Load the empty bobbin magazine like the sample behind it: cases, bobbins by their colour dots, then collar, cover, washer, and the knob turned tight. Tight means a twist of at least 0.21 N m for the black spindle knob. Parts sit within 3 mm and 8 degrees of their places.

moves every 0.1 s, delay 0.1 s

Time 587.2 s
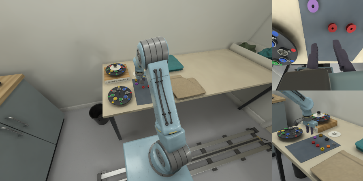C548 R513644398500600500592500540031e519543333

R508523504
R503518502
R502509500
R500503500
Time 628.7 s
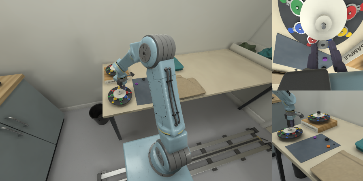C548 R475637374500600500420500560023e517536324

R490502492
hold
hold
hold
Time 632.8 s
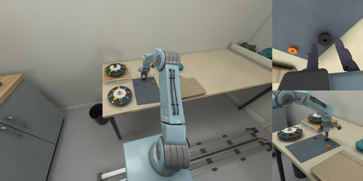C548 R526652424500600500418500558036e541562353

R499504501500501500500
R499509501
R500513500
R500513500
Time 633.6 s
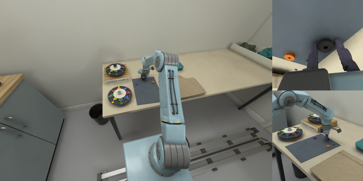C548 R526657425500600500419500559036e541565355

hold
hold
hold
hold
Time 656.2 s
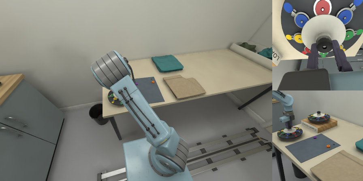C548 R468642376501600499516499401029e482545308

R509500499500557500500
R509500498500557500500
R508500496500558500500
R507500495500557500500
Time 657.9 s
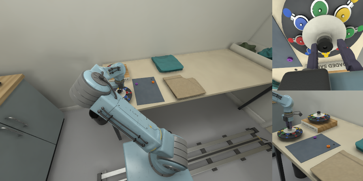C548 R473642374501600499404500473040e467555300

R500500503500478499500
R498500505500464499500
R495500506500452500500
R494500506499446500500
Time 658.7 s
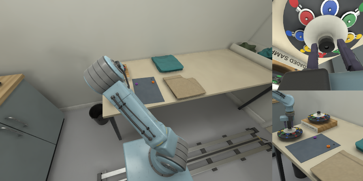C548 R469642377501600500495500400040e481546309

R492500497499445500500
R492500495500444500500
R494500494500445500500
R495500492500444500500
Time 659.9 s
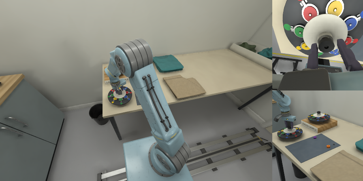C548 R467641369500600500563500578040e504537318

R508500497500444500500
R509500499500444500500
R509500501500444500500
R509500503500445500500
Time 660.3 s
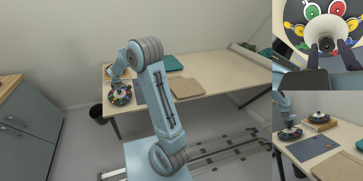C548 R470641368500600500485500599040e512536322

R508500504500444500500
R506500506500445500500
R505500507500445500500
R504500508500444500500
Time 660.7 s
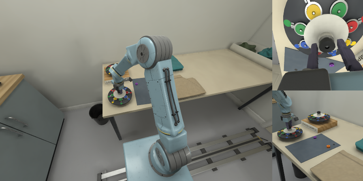C548 R473641371500600500416500554040e520538327

R502501508499445500500
R500500508499451500500
R499500507500462500494e507506509
R498500503500477500500e502503504
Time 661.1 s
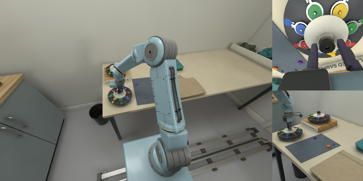C548 R474641374500600500402500482040e525541333

R497501500500491500460
R498500500
R500500500
hold
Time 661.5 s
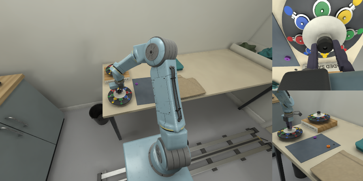C548 R473641374500600500405500468030e525541333

R500500500500501500500
R501500499500510500500
R501500498500522500500
R501500496500536500500
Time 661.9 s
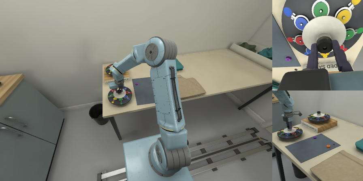C548 R473641374500600500402500478029e524541332

R501500494500548500500
R499500494500555500500
R498500494500558500500
R497500495500557500500
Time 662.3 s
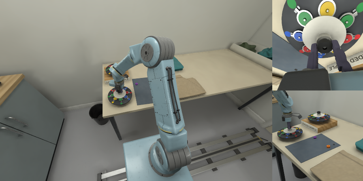C548 R472641371500600500412500548029e518538327

R496500495500556500500
R496500497500556500500
R495500498500557500500
R495500499500556500500
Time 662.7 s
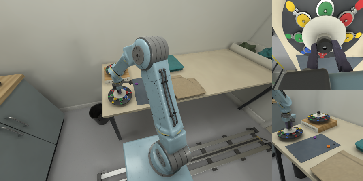C548 R470641369499600499477500597029e511537322

R495500500500557499500
R495500501500558499500e477501487
R495500503500558499500
R496500504500558499500
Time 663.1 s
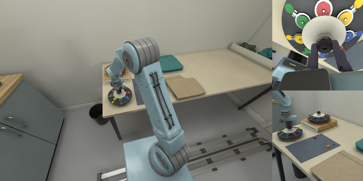C548 R467642370500600500558500581029e503537317

R497500504500556499500
R498500505500557499500
R499500505500557500500
R501500506499556500500
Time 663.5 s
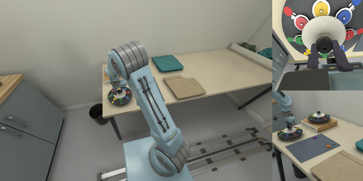C548 R466642372500600500599500511029e495540314

R502500505499557500500
R503500505500557500500
R504500504500557500500
R505500503500556500500
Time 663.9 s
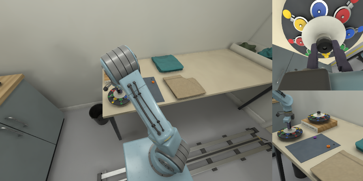C548 R467642375501600500574499433029e488543311

R506500503500557500500
R506500501500556500500e480511490
R506500500500555500500e479511489
R506500499500556500500e480511489
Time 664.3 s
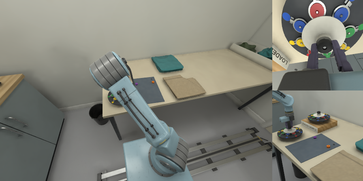C548 R469642376501600500499500400029e479547307

R506500498500555500500e480512489
R505500497500552500500
R504500497500546500500
R503500497500537500500
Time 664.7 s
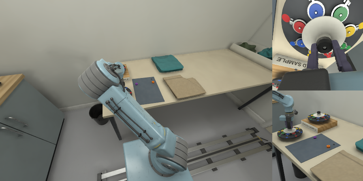C548 R472642375501600499429500430029e471552302

R503500498500530500500
R502500498500525500500
R502500498500521500500
R501500499500515500500
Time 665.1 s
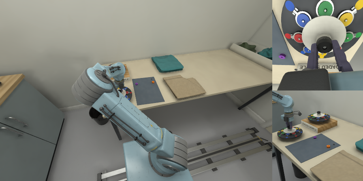C548 R473642374501600499407500463029e468555300

hold
R501500500
hold
R501500500500503500513
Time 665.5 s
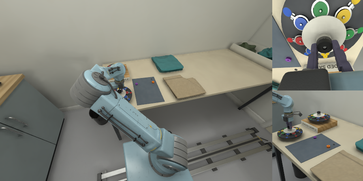C548 R473642374501600499405501470029e467555300

hold
hold
hold
hold
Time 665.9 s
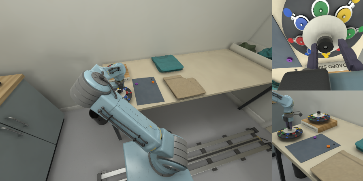C548 R473642374501600499404501473042e467555300

R501497500
R502492501
R502484501
R501477500
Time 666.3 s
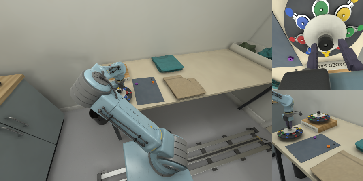C548 R474639374501600499404501473042e468554299

R500469502
R499461506
R497460511
R496463514
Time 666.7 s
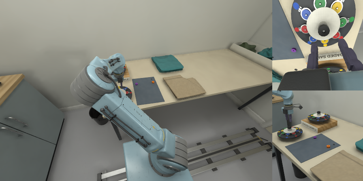C548 R473623376501600499404501473042e473548298

R496472514
R497481512
R498490508
hold
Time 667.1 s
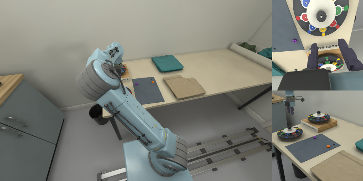C548 R472614381501600499404501473042e475547301

hold
hold
hold
hold
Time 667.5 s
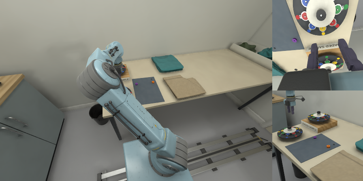C548 R472614381501600499404501473042e475547301

hold
hold
hold
hold
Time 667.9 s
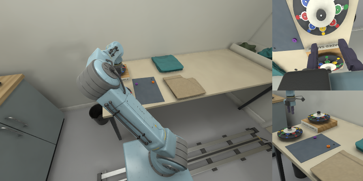C548 R472614381501600499404501473042e475547301

done
